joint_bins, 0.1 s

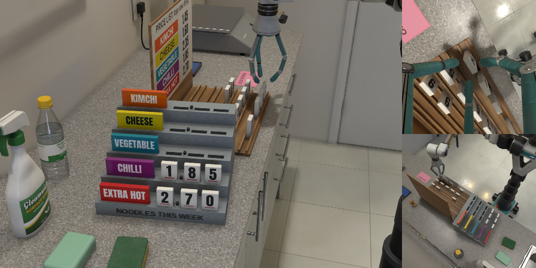R joints 100 91 -99 110 90 -90 -100, 420 -568 85, 0 1 -100, -49 87 1, 41, tips 0 -26 199, 23 14 200, -24 14 199. Torso joints 404. Base. Camera 227 921 728, 22 -84 -49, -97 -26 0

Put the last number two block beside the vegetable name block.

128 128 128 128 128 128 128 59 128 128 128 128 128 128 128 128 128 128 128 128 128
